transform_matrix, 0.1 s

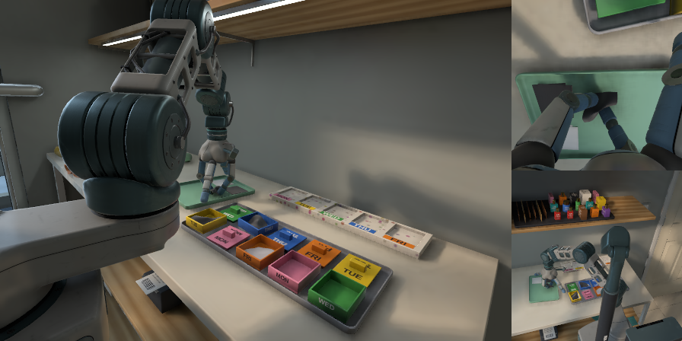R 581 264 803, 1 0 -100, -60 80 -1, 10, tips 0 -10 159, 126 0 136, 0 18 158, -128 0 134. Base. Camera 94 -367 1102, 69 66 -28, 70 -71 5
matrix: -0.803 -0.596 0.009 0.581 -0.596 0.803 -0.005 0.264 -0.005 -0.009 -1.000 0.803; gripper: 0.010; thumb: 0.000 -0.010 0.159; index: 0.126 0.000 0.136; middle: 0.000 0.018 0.158; ring: -0.128 0.000 0.134
base: 0.000 0.000 0.000

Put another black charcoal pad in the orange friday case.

matrix: -0.802 -0.598 0.002 0.580 -0.598 0.802 -0.004 0.264 0.001 -0.005 -1.000 0.799; gripper: 0.000; thumb: 0.000 0.000 0.154; middle: 0.000 0.009 0.156; ring: -0.128 0.000 0.133
